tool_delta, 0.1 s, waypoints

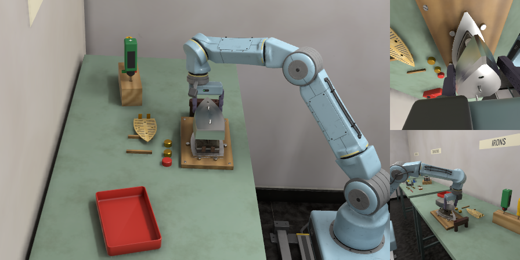R 70 1059 1681, 2 98 -19, 100 -1 5, 69. Base. Camera 1165, 3 56 83, 100 -6 0

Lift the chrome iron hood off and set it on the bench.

R496500494500499500492 B500500500
